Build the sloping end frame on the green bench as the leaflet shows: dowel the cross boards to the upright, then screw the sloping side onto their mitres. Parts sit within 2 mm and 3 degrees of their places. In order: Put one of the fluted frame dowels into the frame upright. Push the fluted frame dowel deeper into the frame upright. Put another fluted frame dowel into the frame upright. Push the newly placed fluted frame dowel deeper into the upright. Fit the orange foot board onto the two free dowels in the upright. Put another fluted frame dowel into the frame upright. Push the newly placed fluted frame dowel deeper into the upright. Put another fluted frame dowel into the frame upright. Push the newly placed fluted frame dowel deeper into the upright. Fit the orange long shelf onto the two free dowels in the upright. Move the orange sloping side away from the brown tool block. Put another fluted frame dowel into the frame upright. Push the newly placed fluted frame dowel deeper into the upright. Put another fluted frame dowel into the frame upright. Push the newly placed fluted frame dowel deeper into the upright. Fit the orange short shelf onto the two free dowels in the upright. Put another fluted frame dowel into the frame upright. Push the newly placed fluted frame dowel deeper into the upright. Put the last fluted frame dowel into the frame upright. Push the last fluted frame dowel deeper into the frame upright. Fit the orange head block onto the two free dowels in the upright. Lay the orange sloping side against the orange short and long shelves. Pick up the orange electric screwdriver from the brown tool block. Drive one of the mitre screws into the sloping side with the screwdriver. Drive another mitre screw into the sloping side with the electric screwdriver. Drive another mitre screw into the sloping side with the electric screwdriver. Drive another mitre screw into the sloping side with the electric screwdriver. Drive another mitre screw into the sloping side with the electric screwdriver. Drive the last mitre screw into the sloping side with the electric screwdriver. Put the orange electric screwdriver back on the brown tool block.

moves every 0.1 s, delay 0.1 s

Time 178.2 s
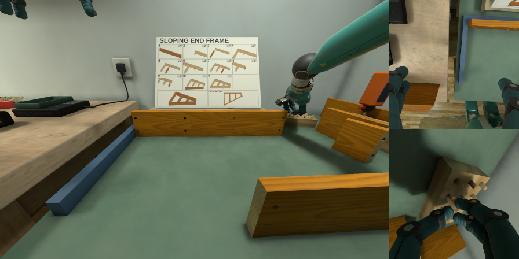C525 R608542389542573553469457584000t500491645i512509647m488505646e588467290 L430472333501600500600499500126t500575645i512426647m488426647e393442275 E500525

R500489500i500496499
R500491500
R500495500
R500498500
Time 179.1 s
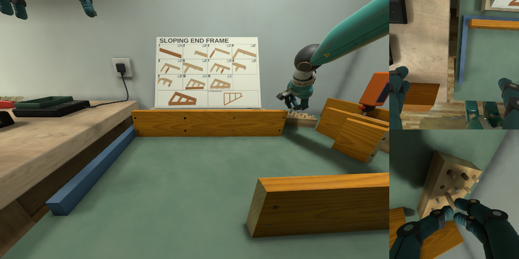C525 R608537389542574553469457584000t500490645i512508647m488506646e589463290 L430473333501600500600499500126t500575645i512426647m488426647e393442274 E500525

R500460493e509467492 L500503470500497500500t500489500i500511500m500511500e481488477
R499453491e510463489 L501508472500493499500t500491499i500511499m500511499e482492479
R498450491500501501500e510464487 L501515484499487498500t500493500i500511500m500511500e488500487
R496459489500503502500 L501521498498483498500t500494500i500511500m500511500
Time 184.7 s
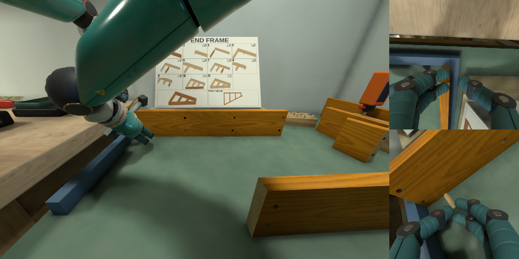C525 R459550345506570571584535458000t500491645i512509647m488505645e518473284 L437524366521598506499495600013t500515646i512485647m488485647e412464290 E500525

L502524500
L504524499
L506520499
L509512500
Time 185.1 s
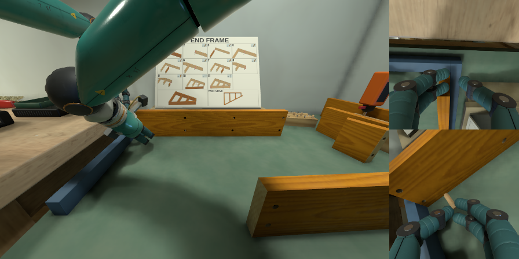C525 R459550345506570571584535458000t500491645i512509647m488505645e518473284 L438533366521598505499495600013t500515646i512485647m488485647e412469290 E500525

L512504501
L515500501
L516500501
L517500501
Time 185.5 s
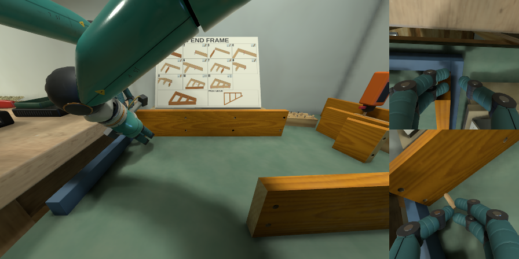C525 R459550345506570571584535458000t500491645i512509647m488505645e518473284 L442536366521598505499495600013t500515646i512485647m488485647e415470291 E500525

L516499501
L517499500
L516499500
L506497500m500501500
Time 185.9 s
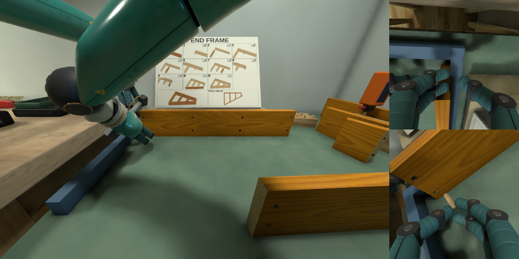C525 R459550345506570571584535458000t500491645i512509647m488505645e518473284 L449536366521598505499495600013t500515646i512485647m488485647e418470292 E500525

L496491499
L488479499
L483469499
L485469499
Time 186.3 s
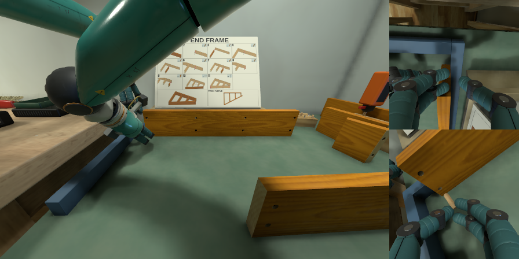C525 R459550345506570571584535458000t500491645i512509647m488505645e518473284 L448532366521598506499495600013t500515646i512485647m488486647e416468291 E500525

L490475500
L496486500
L498495500
hold
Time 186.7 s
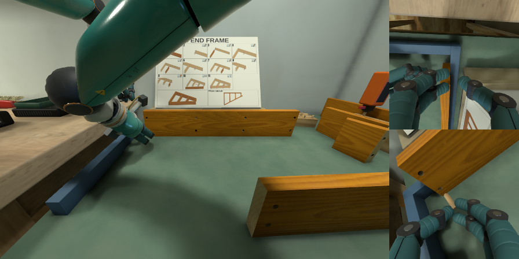C525 R459550345506570571584535458000t500491645i512509647m488505645e518473284 L444521366521598506499495600013t500515646i512485647m488486647e414463290 E500525

hold
R497500504500502500500
R495501508500504499500
R494502508500506499500
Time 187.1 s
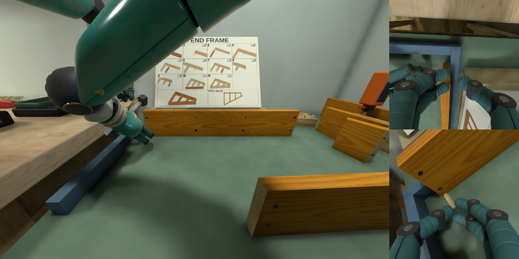C525 R458550346507570571583535457000t500491645i512509647m488505645e517474283 L444521366521598505499495600013t500515646i512485647m488486647e414463290 E500525

R495501508500506500500
R497500505
hold
hold
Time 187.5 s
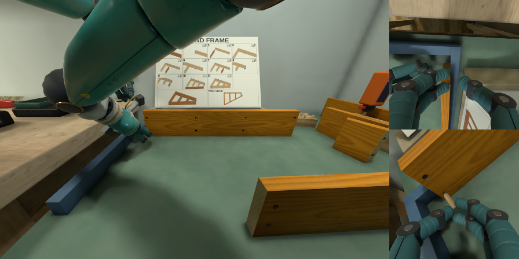C525 R457551349513570570580534451000t500491645i512509647m488505645e511479278 L444521366521598505499495600013t500515646i512485647m488486647e414463290 E500525

R500500502501500500500
R500500504
R500502504
R500502503
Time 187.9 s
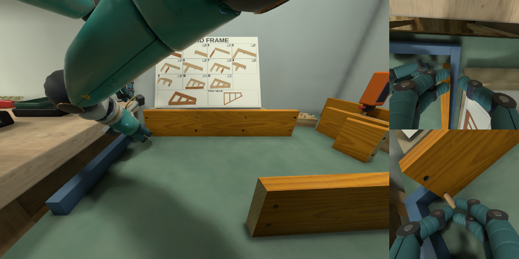C525 R457551350513570570580534451000t500491645i512509647m488505645e510480278 L444521366521598505499495600013t500515646i512485647m488486647e414463290 E500525

R500503502
R500503502
R500504502
R500503502
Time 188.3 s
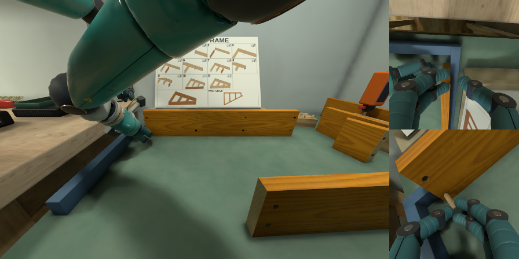C525 R457552351513570570580534451000t500491645i512509647m488505645e510481277 L444521366521598505499495600013t500515646i512485647m488486647e414463290 E500525

R500501503
R500500503
R500500503
R500499503
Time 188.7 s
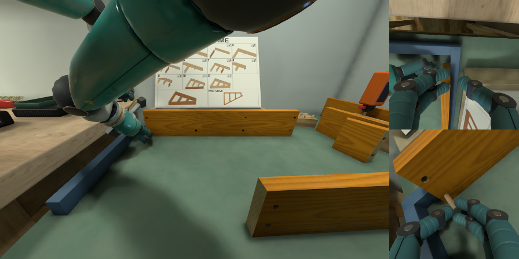C525 R457553352513570570580534451000t500491645i512509647m488505645e509483276 L444521366521598505499495600013t500515646i512485647m488486647e414463290 E500525

R500498502
R500498502
Rt500502500i500493498
R500499501t500501500
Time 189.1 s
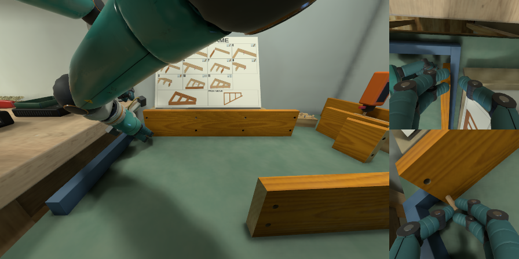C525 R457552353513570570580535451000t500492644i512509647m488505645e508483275 L444521366521598505499495600013t500515646i512485647m488486647e414463290 E500525

Ri500494498
hold
Rt500503499i500493497m500499500
R500500500t500508497i500490495m500495498
R500500499i500491496
Rt500502499i500497499m500499500
Rt500498500i500502501m500503501
Rt500497500i500503500m500505501
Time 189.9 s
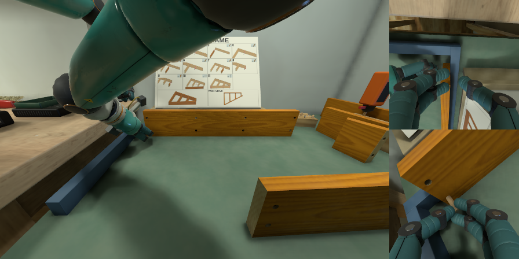C525 R457552352513570571580535451000t500492645i512508647m488503645e509483275 L444521366521598505499495600013t500515646i512485647m488486647e414463290 E500525

Rt500496500i500504500m500506500
Rt500495500i500505500m500506500
Rt500495501i500505500m500506501
Rm500505501
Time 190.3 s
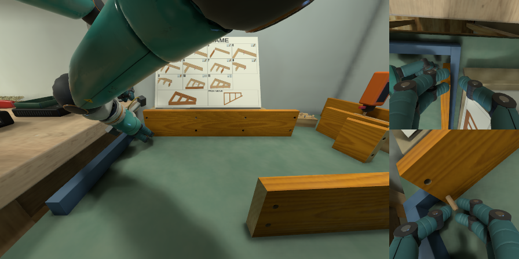C525 R457552352513570570580534451007t500487645i512513647m488509645e509483275 L444521366521598505499495600013t500515646i512485647m488486647e414463290 E500525

R500500499i500501499m500504501
R500500494t500499500
R500500490m500502501
R500500490500498501500
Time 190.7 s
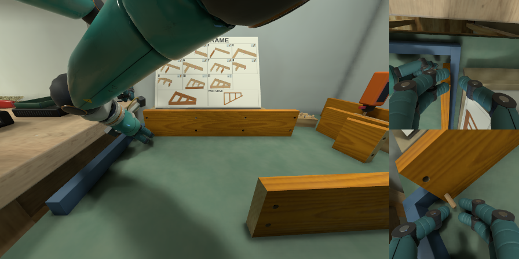C525 R456552351513570571580535451012t500485646i512514647m488513646e509482276 L444521366521598505499495600013t500515646i512485647m488486647e414463290 E500525

R500500492500495502500
R499500496501491504500
R497499499501489505500
R497499500500488505500
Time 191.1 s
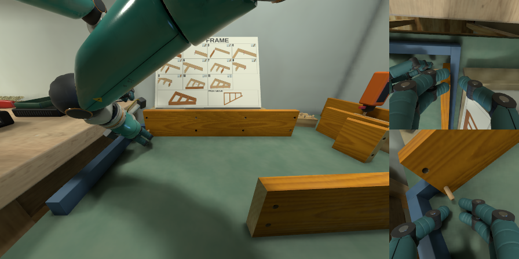C525 R456552348503569572583539460013t500485645i512514646m488514647e515477281 L444521366521598505499495600013t500515646i512485647m488486647e414463290 E500525

R497500500500487505500
R497500500501487505500
R498500500501488505500
R499499501500492503500
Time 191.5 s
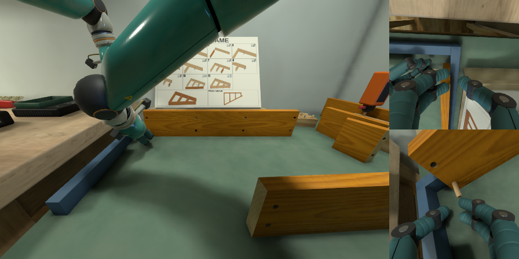C525 R454552348484568572586545476013t500485645i512514646m488514647e523473287 L444521366521598505499495600013t500515646i512485647m488486647e414463290 E500525

hold
R499500500
hold
hold
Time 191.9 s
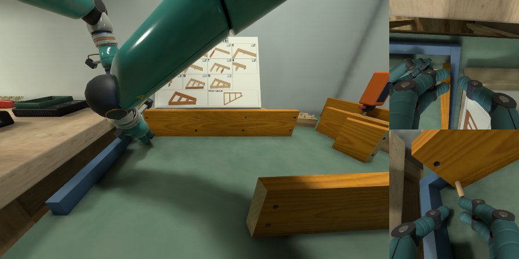C525 R454552348480568571586547480013t500485645i512514646m488514647e526472288 L443521366521598505499495600013t500515646i512485647m488486647e414463290 E500525

R500500501
R500500502
R500500503
R500500505
R500500507
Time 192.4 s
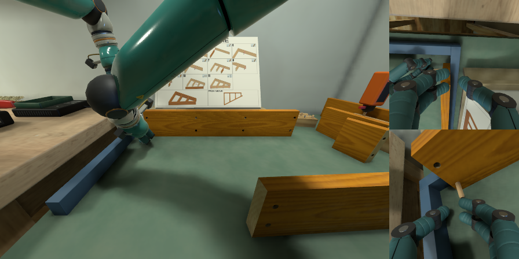C525 R454552349480568570586547480013t500485645i512515647m488514647e526472288 L444521366521598505499495600013t500515646i512485647m488486647e414463290 E500525

R501499510
R501499512
R501499515
R502499516i500498501
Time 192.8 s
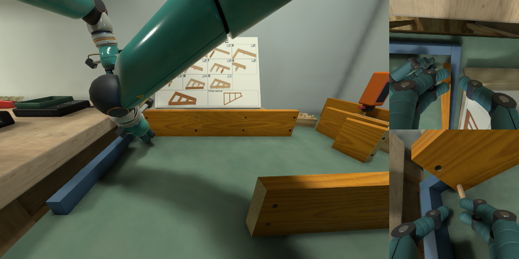C525 R453552351480569570586546479014t500485645i512516646m488514647e525473288 L444521366521598506499495600013t500515646i512485647m488486647e414463291 E500525

R503499517i500497501
R503499518i500496501
R503499518i500495501
hold
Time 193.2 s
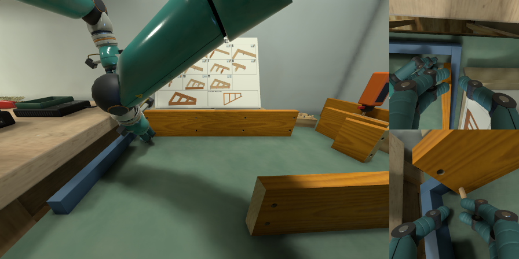C525 R453552352480569570586546479014t500485645i512517646m488514647e525474288 L444521366521598506499494600013t500515646i512485647m488486647e414463291 E500525

Ri500494502
hold
Ri500493502
Ri500493501
R503499517i500492501
R503499518
hold
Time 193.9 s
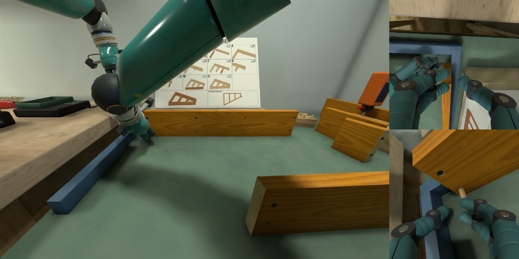C525 R453552353481569570586546478014t500485645i512517647m488514647e524474288 L443521366521598506499494600013t500515646i512485647m488486647e414463291 E500525

R503500518i500491500
hold
hold
R503500513i500490500e500499500 L497496497500496500500
R502500508 L493488490502492501500
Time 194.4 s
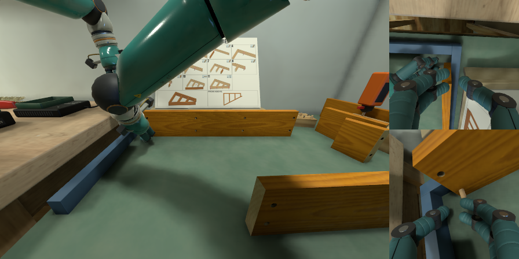C525 R453552353481569570586546478014t500485645i512516647m488514647e524475288 L444520366521598506498494600013t500515646i512485647m488486647e414463291 E500525

R500501501i500491499 L489477481504487502500
R500499492 L487471474504483502500
R500487482 L486468471505482501500
R500474474i500503500 L487468469505482501500
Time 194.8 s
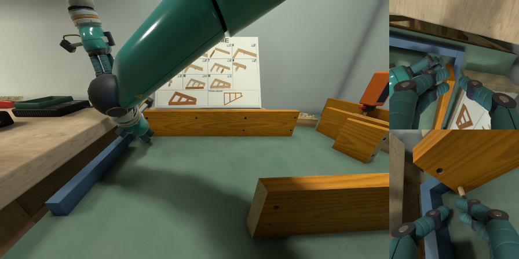C525 R453551349480568570586546479009t500485645i512508647m488514647e525473287 L439510356516598515478488597013t500515646i512485647m488486647e399455282 E500525

R500463474i500506500 L486470467505482502500
R500458475i500507500e507461501 L484474466505484502500e473479468
R500456476e506460499 L481480464506486502500e473482464
R500457477e506463497 L480485464507487503500
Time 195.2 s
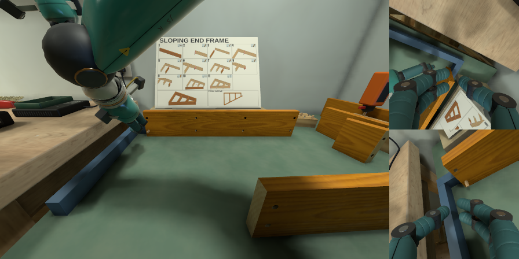C525 R453535339480568571586547480012t500485645i512513646m488514647e528459289 L432498342507596527455479587013t500515646i512485647m488486647e385446269 E500525

R500465481 L483492469506490503500
R500474487 L488496477504494502500
R501487494 L494499488
R500496498
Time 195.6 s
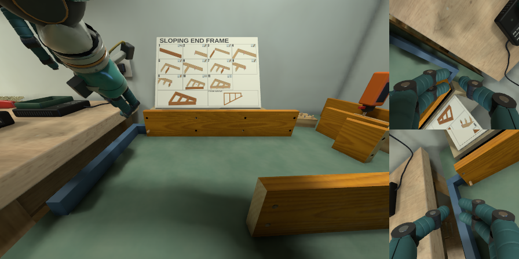C525 R453521332480568571586547480013t500485645i512514646m488514647e531446288 L425495331500593536445470578013t500515646i512485647m488486647e376442255 E500525

R500500500
hold
hold
B500497501
B499492503
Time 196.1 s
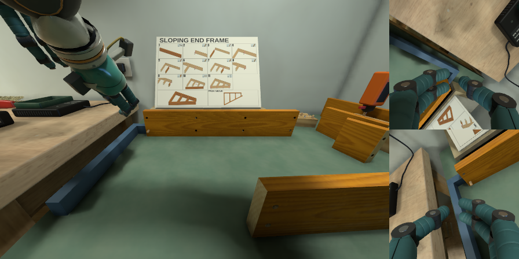C525 R453521331480568571586547480013t500485645i512514646m488514647e531445288 L425494330500594535446470578013t500515646i512485647m488486647e376442254 E500525

B497485505
B496480506
B496475508
B496471510
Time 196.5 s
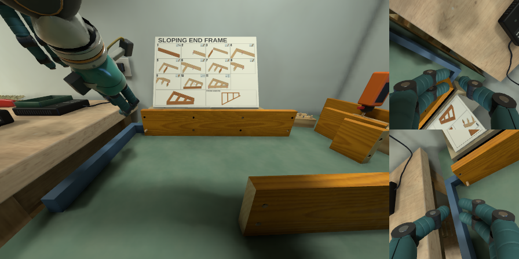C525 R453521331480568570586546480013t500485645i512514646m488514647e531445288 L425494330500594535446471579013t500515646i512485647m488486647e376442254 E500525

B495467511
B494465511
B494464512
B494464512
